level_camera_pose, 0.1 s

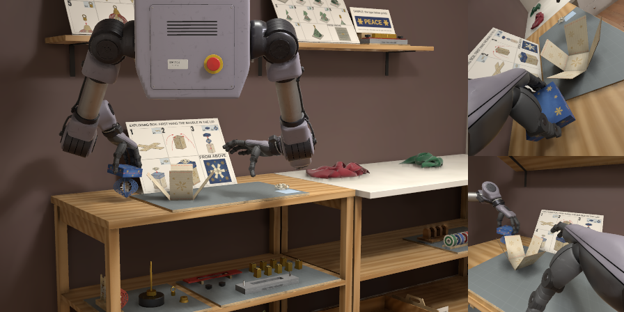R 10 309 2352, -68 73 -7, -55 -45 71, 96, tips 15 -37 107, 29 132 105, 5 134 105, -19 133 102, -44 123 85. L -380 324 2356, -8 100 0, -66 -5 -75, 83, tips 15 -2 125, 25 -101 126, 5 -98 126, -15 -98 123, -38 -94 107. Base. Camera 443, 0 12 99, 100 0 0
R502577838432573493445455571096t500500500i500500500m500500500r500500500l500500500 L405581839492600500434495425083t500500500i500500500m500500500r500500500l500500500 B500500500

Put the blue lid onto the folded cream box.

R501578840428569489453463580096l499502497 L406581839492600500434495425068t501475499i504507502m498510500r498504501
